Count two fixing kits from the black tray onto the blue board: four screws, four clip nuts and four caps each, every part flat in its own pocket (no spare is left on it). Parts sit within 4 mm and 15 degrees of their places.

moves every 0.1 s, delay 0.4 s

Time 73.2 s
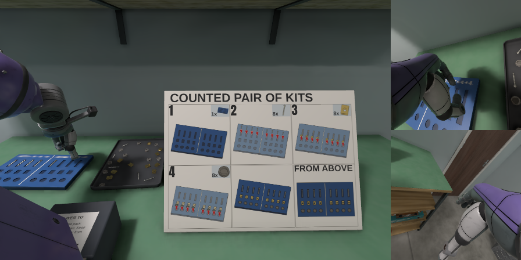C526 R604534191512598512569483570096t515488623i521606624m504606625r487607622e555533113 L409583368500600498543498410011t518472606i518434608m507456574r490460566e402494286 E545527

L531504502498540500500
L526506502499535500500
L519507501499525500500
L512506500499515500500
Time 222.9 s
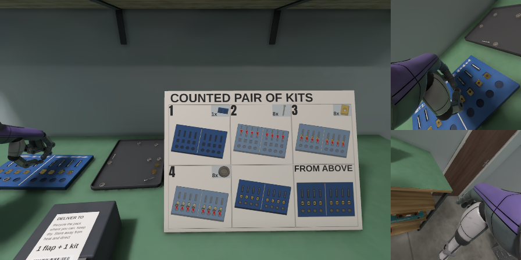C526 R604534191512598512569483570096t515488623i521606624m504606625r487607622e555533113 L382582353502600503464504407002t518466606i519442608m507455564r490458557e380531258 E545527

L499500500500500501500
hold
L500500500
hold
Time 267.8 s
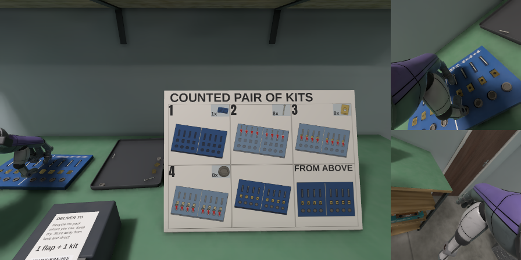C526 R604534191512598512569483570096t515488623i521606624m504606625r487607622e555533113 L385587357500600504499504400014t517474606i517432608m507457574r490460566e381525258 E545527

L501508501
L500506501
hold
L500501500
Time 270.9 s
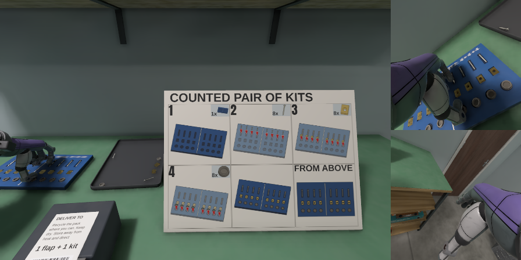C526 R604534191512598512569483570096t515488623i521606624m504606625r487607622e555533113 L385590357500600504499504400026t515481607i516423608m506457574r490460566e381526259 E545527

L500491498
L499481499t501500499
L496471501500501500500t500498499
L487457502500504500500t500498499
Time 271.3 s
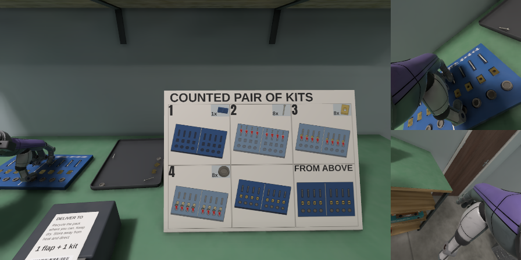C526 R604534191512598512569483570096t515488623i521606624m504606625r487607622e555533113 L385590357500600503498503400028t515483607i516423608m506457574r490460566e381526259 E545527

L479448503500506500500
L478457503500506500500t500499500
L482474503499505500500
L489489502500503500500
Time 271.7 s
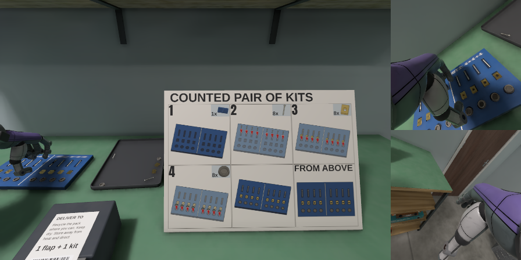C526 R604534191512598512569483570096t515488623i521606624m504606625r487607622e555533113 L382577357500600504496504400028t516483607i516423608m506457574r490460566e381523258 E545527

L496497501500501500500
hold
hold
L490504496500504500500t501497500i501503500
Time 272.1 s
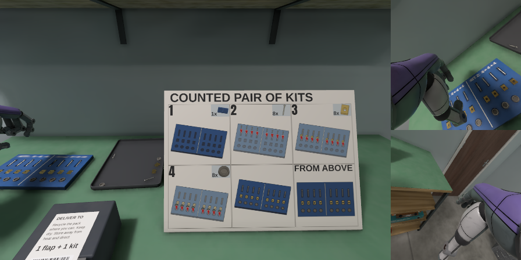C526 R604534191512598512569483570096t515488623i521606624m504606625r487607622e555533113 L375564358500600503489503401027t516483607i516423608m506457574r490460566e381523260 E545527

L478508491500509500500t501495500i501509500
L466516486500514500500i501505500
L460526483500518500500t500497500i500505500
L462537484500517500500i500504500
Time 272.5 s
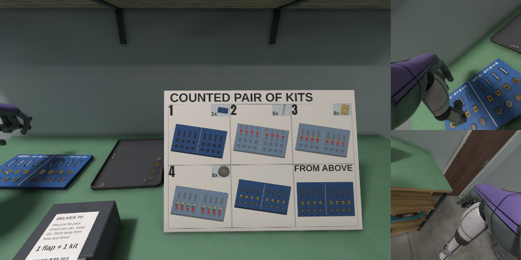C526 R604534191512598512569483570096t515488623i521606624m504606625r487607622e555533113 L374564358500600503488503401027t516482607i516423608m506457574r490460566e381524261 E545527

L470542487500514501500
L481537491500509501500t500497500
L493526497t501496500
L498513499t500499499i500502499m500500499r500500499
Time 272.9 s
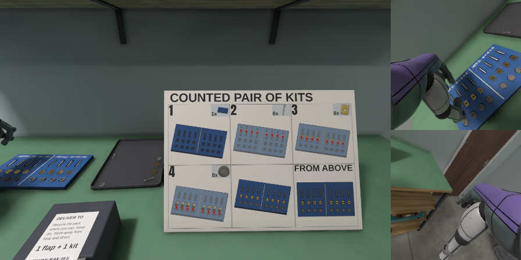C526 R604534191512598512569483570096t515488623i521606624m504606625r487607622e555533113 L359573352502600503467504406018t517477607i517431608m506457574r490460566e381535265 E545527

Lt500499500i500500499m500499500r499500500
L500500500t500500499i500501499r500500499
L500500500t500497499i500503499m500500498r500500498
L500501500t501499500i500499501m500500501r500500501
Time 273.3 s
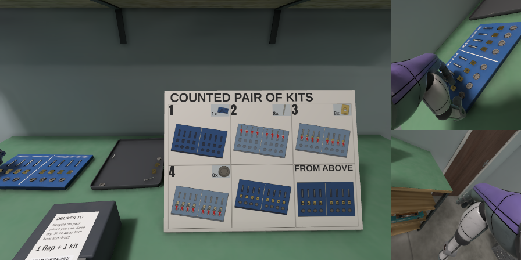C526 R604534191512598512569483570096t515488623i521606624m504606625r487607622e555533113 L353587349502600503457504410014t517474607i517434608m506457574r490460566e381542268 E545527

L500504500500501500500m500500501r500500501
L499507500t500500501
L499507500
L500506500
hold
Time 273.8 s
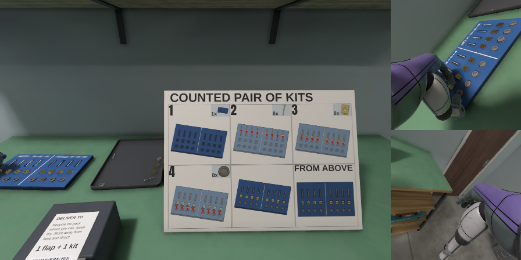C526 R604534191512598512569483570096t515488623i521606624m504606625r487607622e555533113 L353588349501600503457503410012t518473606i517434608m507456574r490460566e381542268 E545527

hold
hold
Lt500495500i500505500
hold
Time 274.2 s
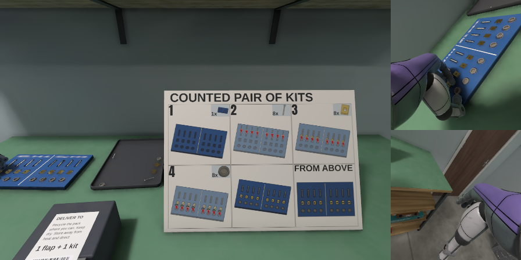C526 R604534191512598512569483570096t515488623i521606624m504606625r487607622e555533113 L352591349501600503456504410012t517472607i517433608m507456574r490460566e381544268 E545527

Li500505500
Li500504500
Lt500499500
Lt500499500
Lt501500499i501503499m500500499
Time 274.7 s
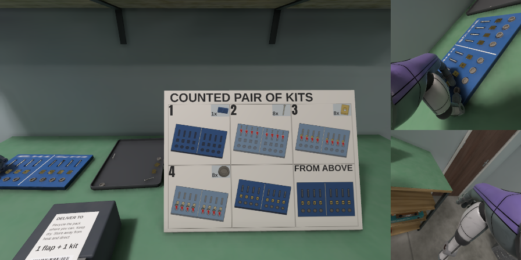C526 R604534191512598512569483570096t515488623i521606624m504606625r487607622e555533113 L352591349501600503456504410006t517468607i518437608m507456574r490460566e381544268 E545527

Lt500499500i500500499m499500500
Lt500499500
Li500499500
hold
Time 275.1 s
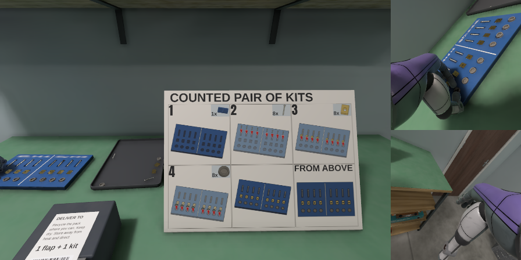C526 R604534191512598512569483570096t515488623i521606624m504606625r487607622e555533113 L352591349501600503456504410003t517467607i518440608m507456574r490460566e381544268 E545527

hold
hold
Lt500507501i499494500
Lt499511500i498488500
Lt499515500i498484500
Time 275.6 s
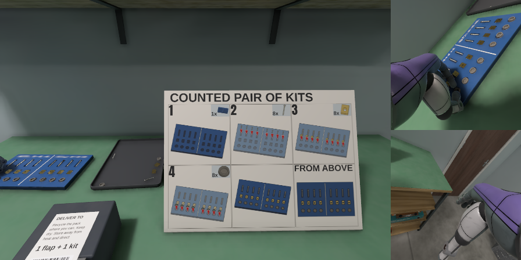C526 R604534191512598512569483570096t515488623i521606624m504606625r487607622e555533113 L352591349501600503456504410002t517466607i519441607m506456574r490460566e381544268 E545527

Lt498511500
Lm501500500
hold
hold
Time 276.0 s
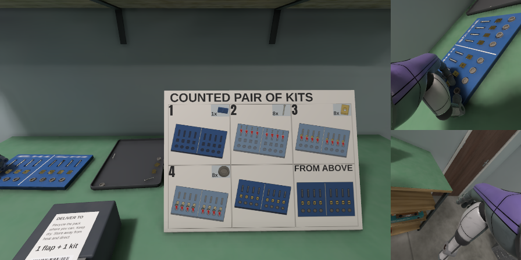C526 R604534191512598512569483570096t515488623i521606624m504606625r487607622e555533113 L352591349501600503456504410022t517479607i517427608m506456574r490460566e381544268 E545527

Lt501501499
L500497500
L500493500
L500486500
L500477501
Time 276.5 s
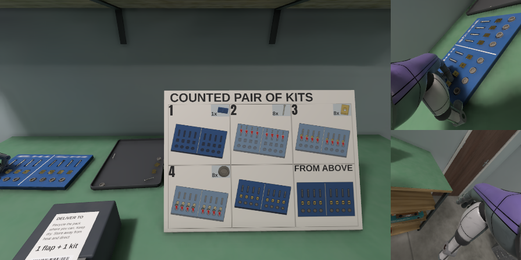C526 R604534191512598512569483570096t515488623i521606624m504606625r487607622e555533113 L352590349501600503456504410028t516482607i516423608m507456574r490460566e381544268 E545527

L500465506500498500500
L500452513500496500500
L500453517500495500500
L500465517500495500500
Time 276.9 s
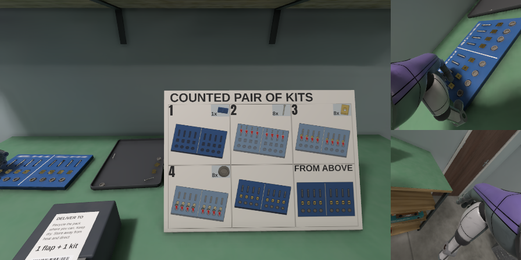C526 R604534191512598512569483570096t515488623i521606624m504606625r487607622e555533113 L352584349501600503456504410028t517483606i516423608m507456574r490460566e381541269 E545527

L500481512500496500500
L500493506
hold
L499500500500500500500
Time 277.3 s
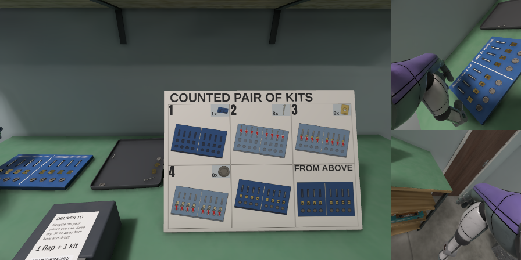C526 R604534191512598512569483570096t515488623i521606624m504606625r487607622e555533113 L352565356501600503463503407028t517483606i516423608m507456574r490460566e383531275 E545527

hold
hold
L511500498500504500500t500495500i500506500
L525501495500509500500i501510500
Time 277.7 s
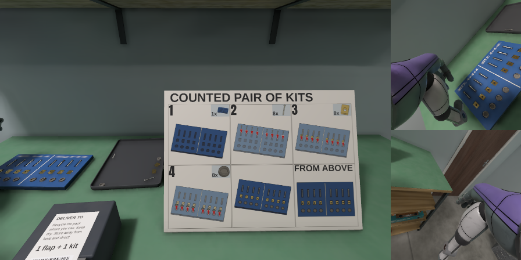C526 R604534191512598512569483570096t515488623i521606624m504606625r487607622e555533113 L352564357501600503464503407028t517483606i516423608m507456574r490460566e384530277 E545527

L540506491500515500500i500505500
L551511489500520500500i500505500e494508476
L556518488500521499500t500499500i500502500e495510479
L553524488500520499500t500499500
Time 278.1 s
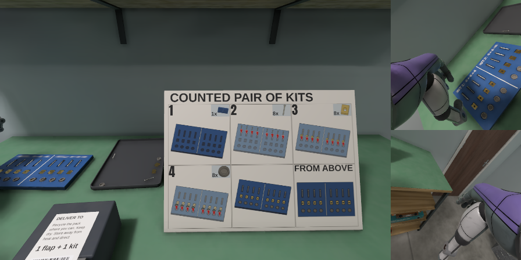C526 R604534191512598512569483570096t515488623i521606624m504606625r487607622e555533113 L357564356501600503458503409022t516479606i517429608m507456574r490460566e383531274 E545527

L548533490499518499500t501496500i500501500
L540539492499515499500t500499500
L525535495500510499500t500498499i500504499m500500498r500500499
L512527497500505499500t500499500i500501500m499500500r500500501
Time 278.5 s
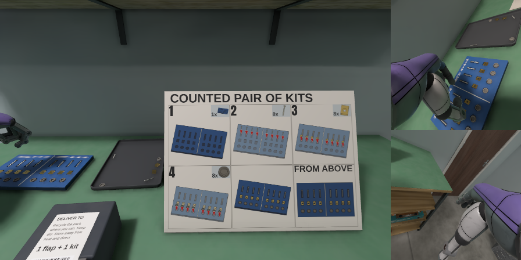C526 R604534191512598512569483570096t515488623i521606624m504606625r487607622e555533113 L382574350502600503431503428017t516477606i517433608m507456574r490460566e380536264 E545527

L503514499t500499500i500501500r501500500
Lt501498500i500498500m500500501r500500501
L500500500
Lt500499500i500499500
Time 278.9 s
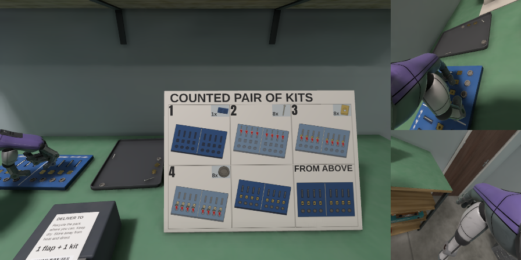C526 R604534191512598512569483570096t515488623i521606624m504606625r487607622e555533113 L392587348503600502423503437013t517474606i518435607m506456573r490460566e380542263 E545527

L500501500
L500504500
L500507500
L499507500
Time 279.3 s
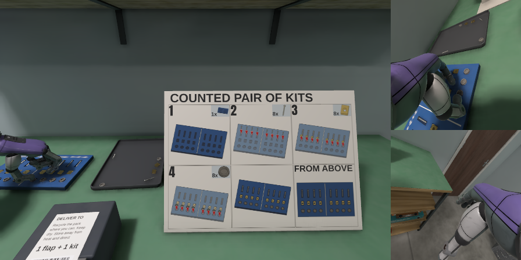C526 R604534191512598512569483570096t515488623i521606624m504606625r487607622e555533113 L392588348503600502423503437012t517472606i518433607m506456574r490460566e380542263 E545527

L499506500
L500503500501501500500
hold
L500500500500500500500
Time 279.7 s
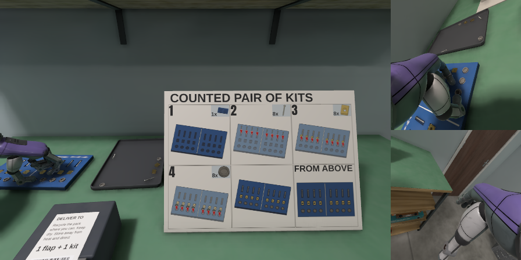C526 R604534191512598512569483570096t515488623i521606624m504606625r487607622e555533113 L392590348503600502423503437012t517472606i518433608m506456574r490460566e380543263 E545527

hold
Lt500498500i500503500
Lt500495500i500505500
hold
Li500504500
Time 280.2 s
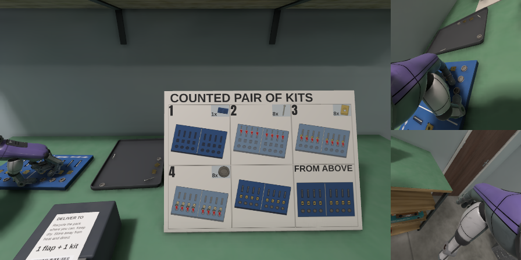C526 R604534191512598512569483570096t515488623i521606624m504606625r487607622e555533113 L392591349503600502422504437012t517472606i518434608m506456574r490460566e380544263 E545527

Li500503500
Lt500499500
Lt500502500
Lt501499499i501504499m500500498r500500498
Lt501500500i500501500m500500501r500500499
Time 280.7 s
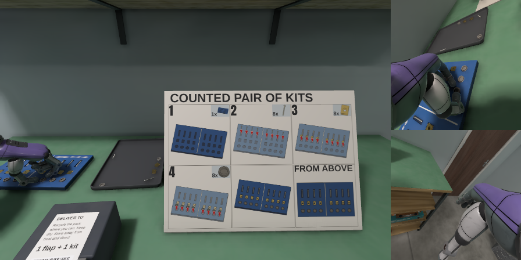C526 R604534191512598512569483570096t515488623i521606624m504606625r487607622e555533113 L392591349503600502422504437004t517467606i518440608m506456574r490460566e380544263 E545527

Lt500497499i500502499m500500499r500500499
Lt500499501i500498501m500500501r500500501
hold
hold
hold
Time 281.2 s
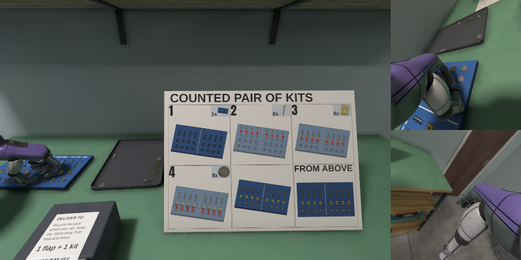C526 R604534191512598512569483570096t515488623i521606624m504606625r487607622e555533113 L392591349503600502422504437002t518466606i518441608m506456574r490460566e380544263 E545527

Lt500501500i500499499
Lt500508501i499493499
Lt498515501i498488500
Lt498519500i497485500
Lt498512501
Lt500504499
Lt500499499i500499500
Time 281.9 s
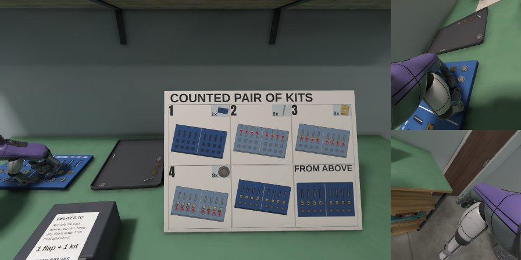C526 R604534191512598512569483570096t515488623i521606624m504606625r487607622e555533113 L392591348503600502422504437013t517473607i518434608m506456574r490460566e380544263 E545527

hold
hold
L500496500
L500492500
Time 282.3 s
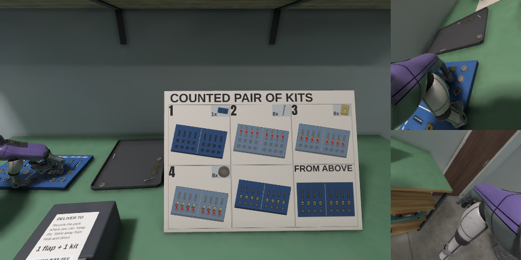C526 R604534191512598512569483570096t515488623i521606624m504606625r487607622e555533113 L392591349503600502422504437028t516483606i516424608m506456574r490460566e380544263 E545527

L499484501500499500500
L496475503500497500500
L485465509500491500500
L471458517500484500500
L459459524500477500500
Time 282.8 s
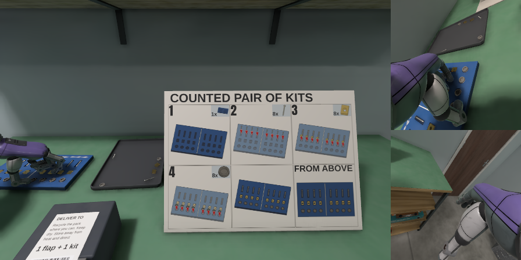C526 R604534191512598512569483570096t515488623i521606624m504606625r487607622e555533113 L392588348503600502423504437027t516482606i516424608m506456574r490460566e380542263 E545527

L452468527500472500500
L456479525500475501500
L467489518500481501500
L482496511500489501500
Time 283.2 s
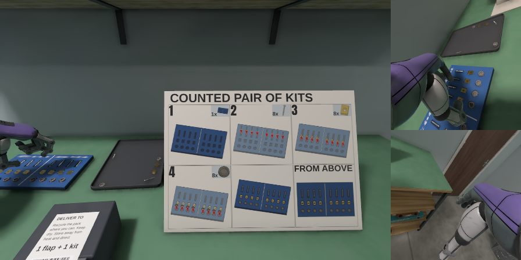C526 R604534191512598512569483570096t515488623i521606624m504606625r487607622e555533113 L383572354503600503435504424027t516482606i516424608m506456574r490460566e381535267 E545527

L493500504
hold
hold
hold
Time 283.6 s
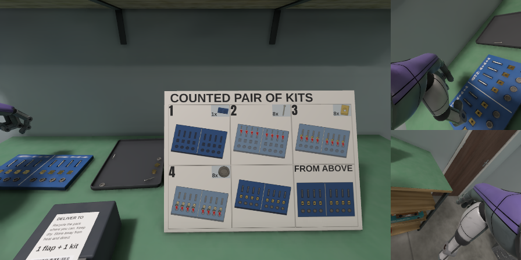C526 R604534191512598512569483570096t515488623i521606624m504606625r487607622e555533113 L367564363502600503462503407027t516482606i516424608m506456574r490460566e383530275 E545527

L500500500
hold
hold
hold
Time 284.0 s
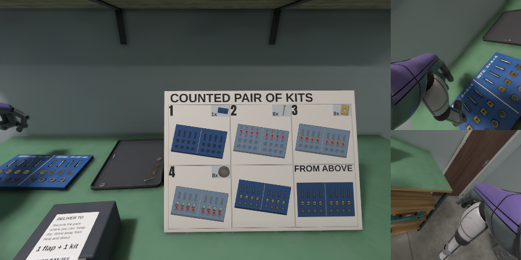C526 R604534191512598512569483570096t515488623i521606624m504606625r487607622e555533113 L366565363501600503464503407027t516482606i516424608m506456574r490460566e383530275 E545527

hold
hold
hold
hold
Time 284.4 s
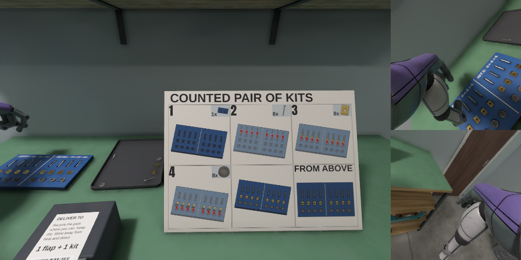C526 R604534191512598512569483570096t515488623i521606624m504606625r487607622e555533113 L366565363501600503464503407027t516482606i516424608m506456574r490460566e383530275 E545527

hold
hold
hold
hold
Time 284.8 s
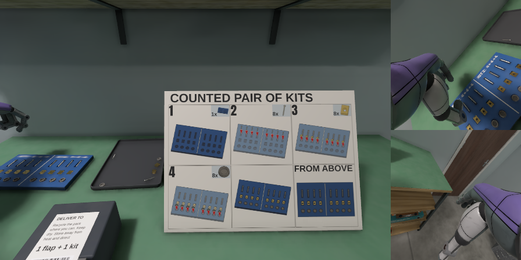C526 R604534191512598512569483570096t515488623i521606624m504606625r487607622e555533113 L366565363501600503464503407027t516482606i516424608m506456574r490460566e383530275 E545527

done
